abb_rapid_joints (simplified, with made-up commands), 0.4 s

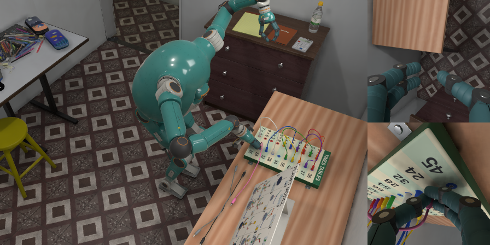R joints 88 77 -66 128 51 -54 -62, 536 -133 814, 55 35 -76, -76 60 -27, 0, tips 0 -5 143, 12 2 144, -12 11 147. L joints 150 132 -79 123 -63 94 -150, 366 402 1078, 46 -21 -86, -89 -6 -46, 22, tips 0 20 145, 12 -19 146, -12 -19 147. Torso joints 357. Base. Camera 769 -1339 2193, -33 61 -72, 88 48 0
T_ROB_R: MoveAbsJ [88.0,77.1,-65.6,128.4,50.8,-53.9,-62.3], v10, fine, tool0;
T_ROB_R: g_MoveTo 0.0;
T_ROB_R: Set_thumb [0.0,-5.2,143.3];
T_ROB_R: Set_index [11.5,2.2,144.3];
T_ROB_R: Set_middle [-11.5,11.5,147.3];
T_ROB_L: MoveAbsJ [150.0,131.6,-79.3,122.8,-63.3,94.1,-150.3], v10, fine, tool0;
T_ROB_L: g_MoveTo 22.1;
T_ROB_L: Set_thumb [0.0,20.2,145.3];
T_ROB_L: Set_index [11.5,-18.9,146.3];
T_ROB_L: Set_middle [-11.5,-19.0,146.7];
Set_torso [357.0];
Set_base [0.0,0.0,0.0];

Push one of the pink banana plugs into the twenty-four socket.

T_ROB_R: MoveAbsJ [87.2,76.4,-66.3,127.7,50.2,-54.2,-62.3], v30, fine, tool0;
T_ROB_R: Set_thumb [0.0,13.8,132.2];
T_ROB_R: Set_index [11.5,-10.4,137.1];
T_ROB_R: Set_middle [-11.5,-9.7,136.8];
T_ROB_L: MoveAbsJ [150.0,131.4,-79.3,122.7,-63.4,94.1,-150.3], v10, fine, tool0;
T_ROB_L: g_MoveTo 21.8;
T_ROB_L: Set_thumb [0.0,20.0,145.9];
T_ROB_L: Set_index [11.5,-18.3,146.5];
T_ROB_L: Set_middle [-11.5,-19.4,146.8];
Set_base [0.0,-0.1,0.0];
